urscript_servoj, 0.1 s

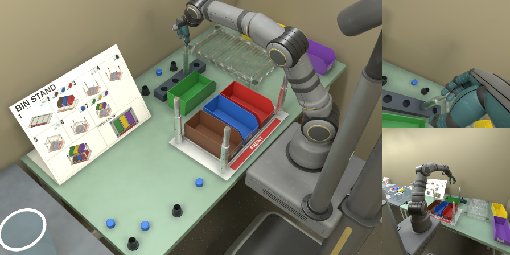R joints -24 26 -27 74 -7 50 32, 605 -1 277, -1 0 -100, 89 -45 -1, 35, tips 13 15 104, 18 63 106, 3 63 105. Torso joints 580. Base. Camera -201 884 1146, 44 -51 -74, -75 -66 1
servoj([-0.4137, 0.4496, -0.4743, 1.2974, -0.1242, 0.8789, 0.5566])
rq_move(144)
set_thumb([0.013, 0.015, 0.104])
set_index([0.018, 0.063, 0.106])
set_middle([0.003, 0.063, 0.105])
set_torso([0.580])
set_base([0.000, 0.000, 0.0000])

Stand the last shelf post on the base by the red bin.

servoj([-0.0341, 0.6009, -0.2510, 1.0583, 0.1697, 0.8491, -0.0457])
set_thumb([0.012, 0.015, 0.104])
set_index([0.017, 0.063, 0.105])
set_base([0.000, 0.000, -0.0001])
